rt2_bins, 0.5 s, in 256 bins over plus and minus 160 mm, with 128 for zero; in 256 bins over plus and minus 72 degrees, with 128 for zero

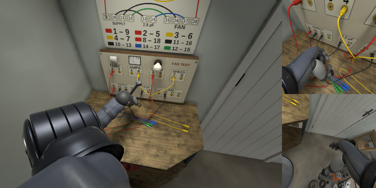R 359 -194 160, -14 -6 -99, 98 10 -14, 96, tips 15 -12 123, 21 106 124, 4 106 125, -13 107 122, -28 104 102. L 417 457 125, 50 -26 -83, -12 -97 23, 7, tips 17 -31 106, 18 -62 108, 7 -44 74, -10 -40 66, -22 -39 59. Base. Head 49 46. Camera 102 60 729, 46 53 -72, 76 -65 0

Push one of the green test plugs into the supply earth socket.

0 128 128 128 128 128 128 0 128 128 128 128 128 128 128 128 128 128 128 128 128 128 128 105 92 129 141 129 73 237 128 128 128 128 128 128 128 128 128 128 128 128 128 128 128 128 128 128 128 128
